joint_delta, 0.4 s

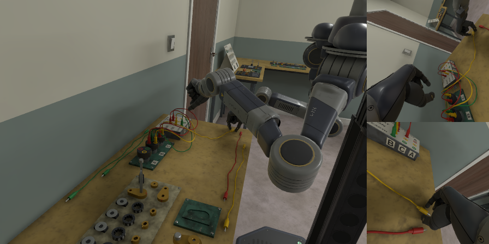R joints 10 -19 -8 120 -16 -65 22, 372 -243 817, 2 -1 -100, 91 -40 2, 10, tips 15 29 124, 15 64 125, 6 44 74, -10 40 66, -22 39 60. L joints 63 62 -82 111 79 -45 -49, 504 101 1034, 57 -18 -80, -15 94 -32, 7, tips 15 -31 124, 16 -63 125, 7 -43 74, -10 -40 66, -22 -39 60. Torso joints 603. Base. Camera 268 914 1333, 28 -87 -40, -94 -33 6

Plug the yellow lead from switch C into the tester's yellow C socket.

R500499500494498507503495t500504500i500497500m500500500r500500500l500500500 L499500500499500500500501t499500500i500501500m500500500r500500500l500500500 B500500500
